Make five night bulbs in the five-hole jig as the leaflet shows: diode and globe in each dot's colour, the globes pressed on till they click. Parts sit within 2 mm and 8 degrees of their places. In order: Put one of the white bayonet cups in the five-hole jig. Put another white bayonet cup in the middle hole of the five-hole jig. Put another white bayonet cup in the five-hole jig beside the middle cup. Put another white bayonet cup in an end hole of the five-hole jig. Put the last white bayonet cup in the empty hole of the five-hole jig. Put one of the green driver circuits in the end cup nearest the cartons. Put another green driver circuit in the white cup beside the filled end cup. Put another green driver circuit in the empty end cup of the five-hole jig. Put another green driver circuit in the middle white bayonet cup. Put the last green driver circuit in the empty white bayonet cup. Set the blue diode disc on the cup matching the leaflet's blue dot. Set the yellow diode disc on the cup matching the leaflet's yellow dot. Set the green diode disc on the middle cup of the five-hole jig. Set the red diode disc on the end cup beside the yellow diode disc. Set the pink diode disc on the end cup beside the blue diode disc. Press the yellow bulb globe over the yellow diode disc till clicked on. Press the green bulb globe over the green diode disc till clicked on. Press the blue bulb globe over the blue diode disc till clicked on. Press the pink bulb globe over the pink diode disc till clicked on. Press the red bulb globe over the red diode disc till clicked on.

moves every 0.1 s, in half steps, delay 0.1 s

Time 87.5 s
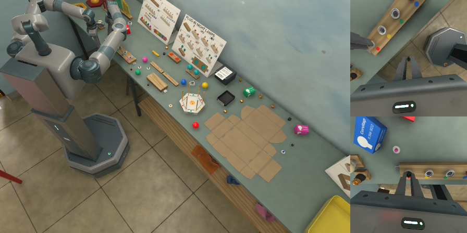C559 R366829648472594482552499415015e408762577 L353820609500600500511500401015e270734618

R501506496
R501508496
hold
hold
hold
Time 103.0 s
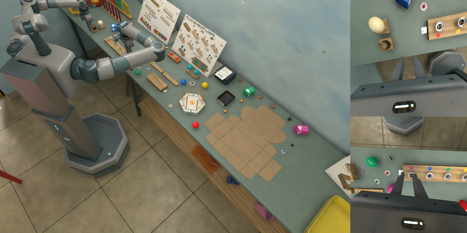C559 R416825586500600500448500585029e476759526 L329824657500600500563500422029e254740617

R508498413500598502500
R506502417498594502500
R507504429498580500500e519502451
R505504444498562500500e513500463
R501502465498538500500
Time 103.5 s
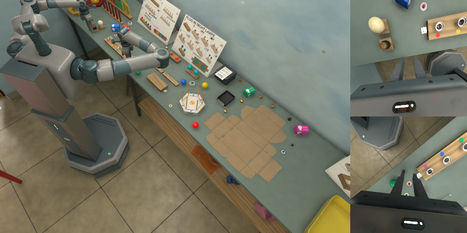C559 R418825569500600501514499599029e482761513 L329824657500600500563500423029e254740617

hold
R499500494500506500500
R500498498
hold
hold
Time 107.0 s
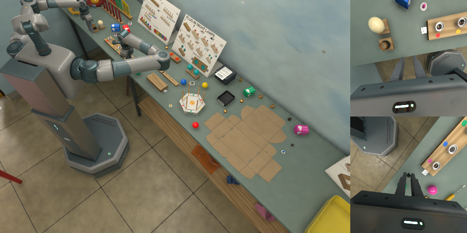C559 R418826565500600500532500595015e483762510 L329824657500600500563500423029e255740617

R469472559500564500500
R461484575500582500500
R459490581500590500500
R457492584502592498500
R457492582502592498500
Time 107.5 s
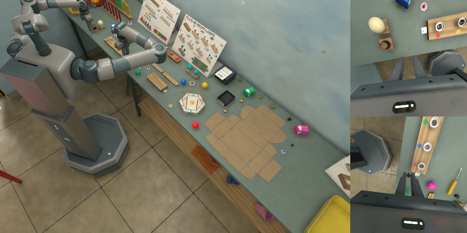C559 R411821579500600499575501566015e478760523 L329824657500600500563500423029e255740617

R457494582502594500500e448502579
R457496584502594500500
R457498584502594500500
R457502584502594500500
R457504582502594500500
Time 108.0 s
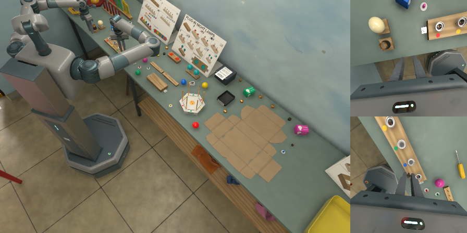C559 R402820597500600499600500502015e467761540 L329824657500600500563500422029e254740617

R459506581502592500500
R460506579502590500500
R461508575502584500500
R467514563502572500500
R475518548502556500500
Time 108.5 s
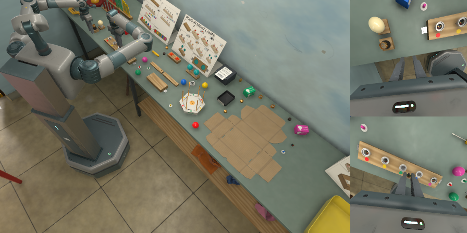C559 R393822614500600499580500440015e454763553 L329824657500600500563500423029e254740617

R485514529502534500500
R494508511502516500500
R498502502
hold
hold
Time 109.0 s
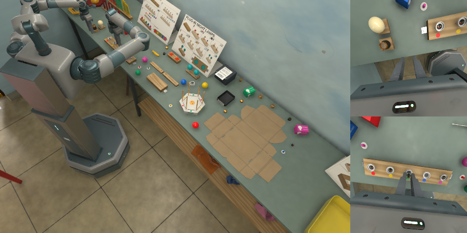C559 R391825619500600500566500425015e448765557 L329824657500600500563500422029e254740617

R500508498
R500518498
R500522498
R500520498
hold
hold
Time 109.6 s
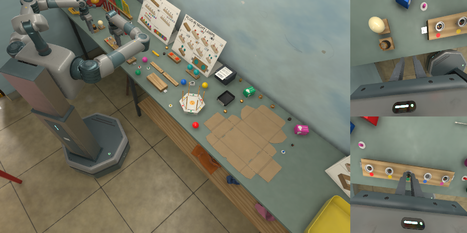C559 R390828619500600500566500425015e448767557 L329824657500600500563500423029e254740617

hold
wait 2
R502500498
R502506498
R502510498
R500514498
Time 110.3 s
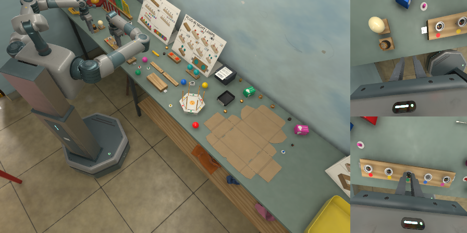C559 R391830619500600500566500425015e448767557 L329824657500600500563500423029e254740617

R500514498
hold
hold
hold
hold
R500498498500502500514
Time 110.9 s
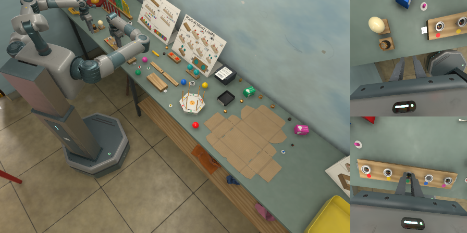C559 R391832619500600500566500425015e448769557 L329824657500600500563500423029e254740617

hold
R500498498500500500500
hold
hold
hold
R505476495 L500484498
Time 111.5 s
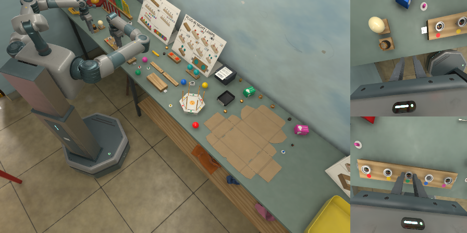C559 R391832619500600500566500425029e448769557 L329824657500600500563500423029e254740617

R515452493 L500470498
R546438485 L500458498e506476499
R575438475500500500496 L501458496
R602442468 L502470498
R611446464 L502484498
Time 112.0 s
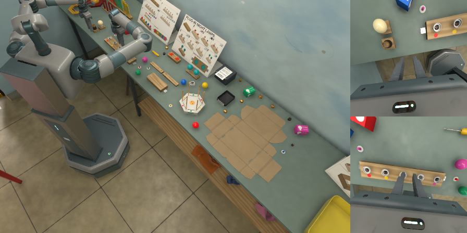C559 R399822617500600500566500425025e453764554 L329818657500600500563500423029e254737617

R617446463
R617448463
R617450461
R617450461
R617454461
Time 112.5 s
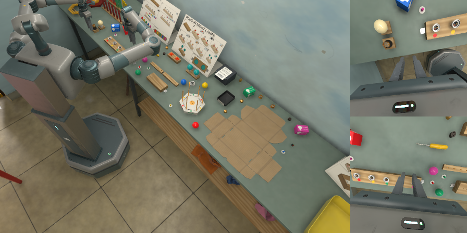C559 R424811610500600500566500425025e467758540 L329817657500600500563500423029e254736617

R619456463e543472437
R619460463e539474438
R619460463e534474443
R617464463
R611468464
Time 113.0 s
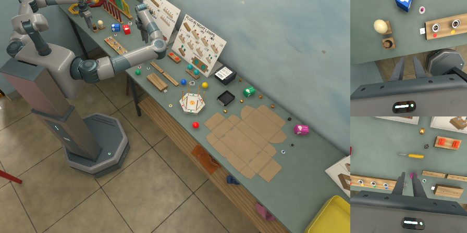C559 R450803603499600500566500425025e478752525 L329817657500600500563500423029e254735617

R594472470
R573478476
R544486483
hold
hold
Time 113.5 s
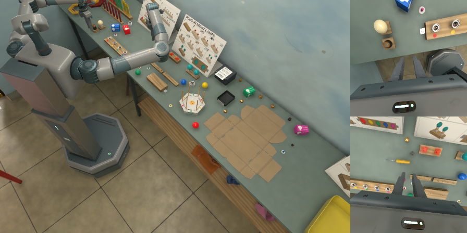C559 R467798598499600500566500425025e482749515 L329817657500600500563500423029e254735617

hold
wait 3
R496498501
hold
hold
hold
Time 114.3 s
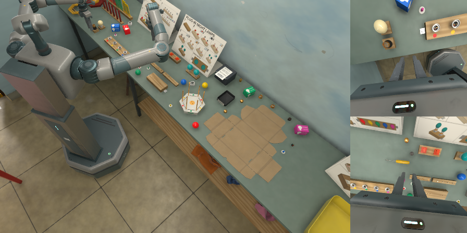C559 R467798598500600500566500425025e482749516 L329817657500600500563500422029e254735617

hold
B499496497
B498488493
R501498496 B497480488
B495472483
B493464477
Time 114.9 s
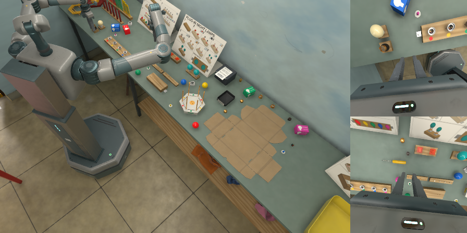C559 R473798593500600500564500424025e487749510 L336817655500600500562500421029e261735616

B492457473
B491451469
B490445466
B488441463
B487437460
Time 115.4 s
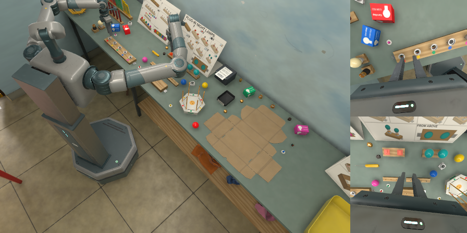C559 R507798563500600500556500417025e511749479 L377817639500600500553500415029e298735609

B487434458
B487432457
B486432456
B486432457
B486433458
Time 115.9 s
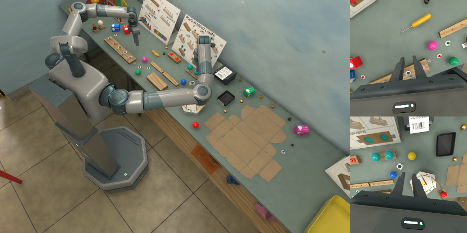C559 R550798512500600500542500409025e541749429 L434817608500600500539500408029e351735591

B487435459
B487439460
B488443463
B490448467
B492454471
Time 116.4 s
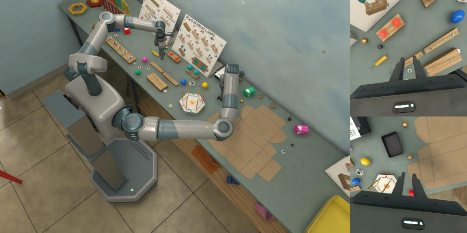C559 R583798457500600500527500404025e561749377 L483817570500600500524500403029e398735566

B493460475
B494467479
B495475484
B497484489
B499492495
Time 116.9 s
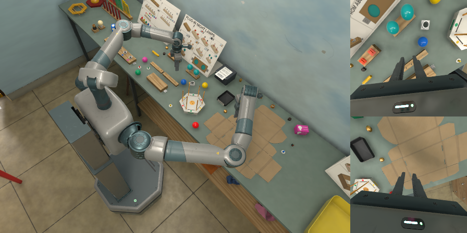C559 R598798423500600500519500402025e569749346 L509817544500600500515500401029e424735549

B501496498
B503493495
B506485490
B509476486
L504496491 B511469481
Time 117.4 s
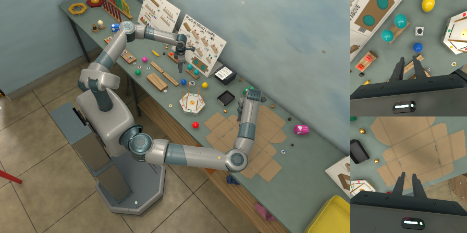C559 R602798417500600500516500401025e572749338 L516817540500600500513500401029e432736545

B513462476
B516456473
B518451470
B519446466
B520441462
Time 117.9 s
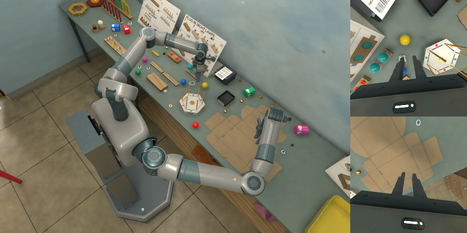C559 R624798386500600500507500400025e586749311 L549817517500600500503500400029e466735530

B521438460
B522436459
B523435459
B523434458
B522434458
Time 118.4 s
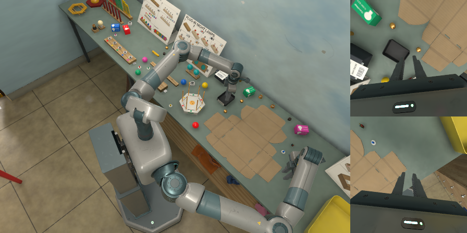C559 R651798334500600500492500400025e602749266 L597817474500600500488500401029e517735501

B522436459
B521438461
B520441463
B519446466
B518451469
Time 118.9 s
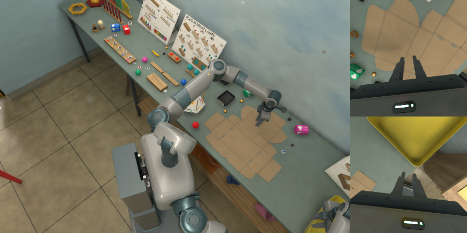C559 R670798278500600500477500403025e611749218 L639817425500600500473500404029e563735463

B516456472
B513463476
B511470480
B508477485
B506484490
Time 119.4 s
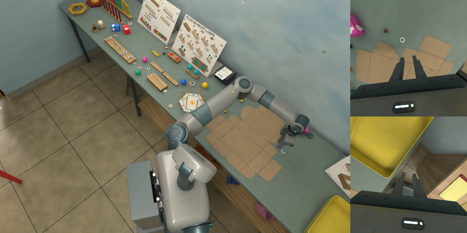C559 R678798237500600500466500406025e614749183 L663817387500600500463500407029e592735432

B503492495
hold
hold
hold
hold
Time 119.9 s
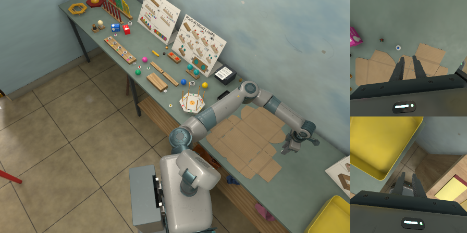C559 R679798233500600500465500406025e614749181 L665817383500600500462500408029e595735430

hold
hold
hold
L498498502500498500500
L505498507500482500500
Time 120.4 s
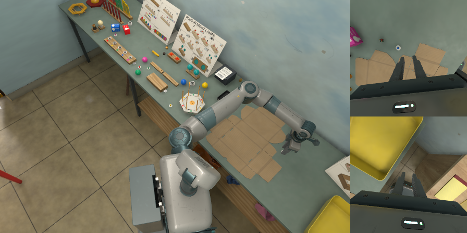C559 R679798233500600500465500406025e614749181 L665817382500600500462500408029e595735429

L514498511500462500500
L524498518500438500500
L531500523500420500500
L537500525500408500500e514502477
L540502527500404498500e517502474
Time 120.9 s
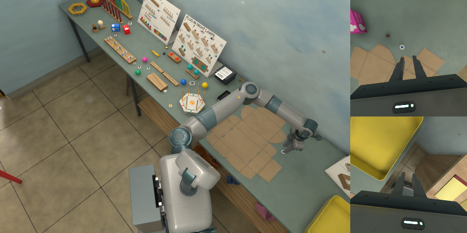C559 R679798233500600500465500406025e614749181 L669817385500600500492500400029e596736428

L540502527500402498500e521506472
L540504527500402500500e519510470
L540508529500400500500e520514468
L540510529502400500500e521514463
L540514529502400500500e525516459
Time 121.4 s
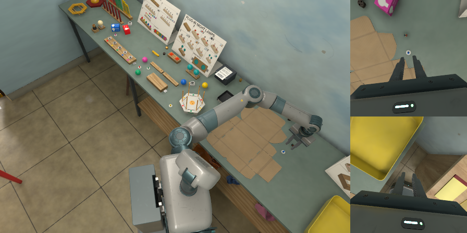C559 R679798233500600500465500406025e614749181 L678818391499600499561500421029e600737423

L540516529502400498500
L540518529500402498500
L540520529500402498500
L538520527500404500500
L536520526502410500500
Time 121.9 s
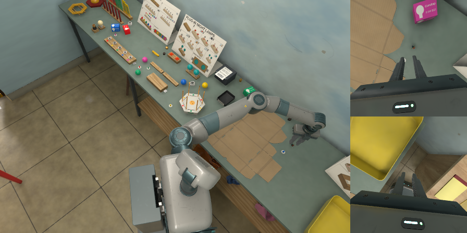C559 R679798233500600500465500406025e614749181 L687822397500600499599500483029e604741415

L530518521502422500500
L523516516502440498500
L512508512502462498500
hold
hold
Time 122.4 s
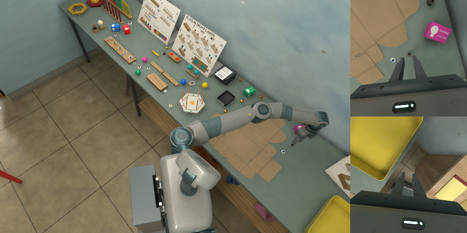C559 R679798233500600500465500406025e614749181 L694826401499600500593501536029e609747406

hold
hold
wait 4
L494524501500502500500
L494550501500504500500
L494564499e507540474
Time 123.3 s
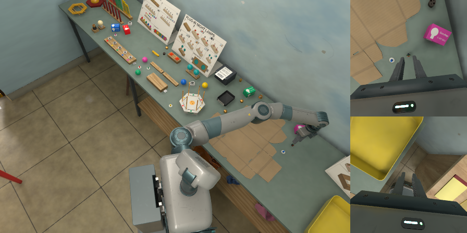C559 R679798233500600500465500406025e614749181 L694826402500600500593500538029e609747405

L496556499
L496536501
L494520501
L494510501
hold
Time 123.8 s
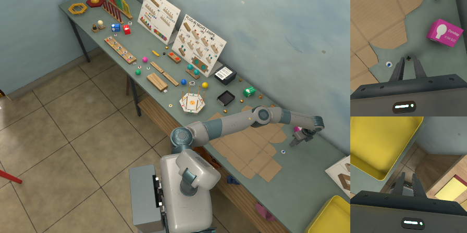C559 R679798233500600500465500406025e614749181 L694837402500600500593500536029e610753403

hold
hold
L494498501500500498471
hold
hold
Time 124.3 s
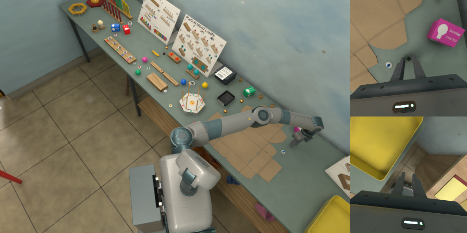C559 R679798233500600500465500406025e614749181 L694838402500600500593500536016e610754403

L496496501
L496496501
hold
L494496501
L494492501
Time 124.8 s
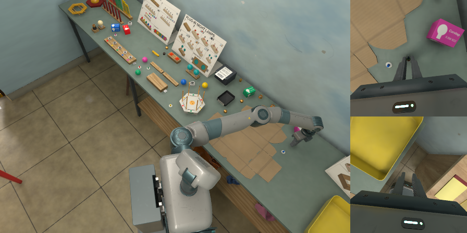C559 R679798233500600500465500406025e614749181 L694838402500600500593500536015e610753404

L494478501
L496462501
L496450501
L496446499
L494454499
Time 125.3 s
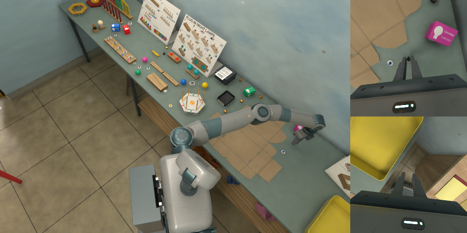C559 R679798233500600500465500406025e614749181 L694832402501600500593499536015e609750405

hold
hold
L496496501
hold
hold
L489478508
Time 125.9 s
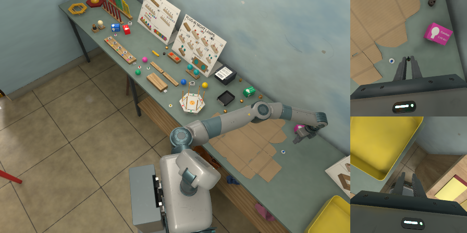C559 R679798233500600500465500406025e614749181 L694827402500600500593500536015e609747406

L481460518
L461452540
L441458562e459460583
L426466580
L419470587498500502500
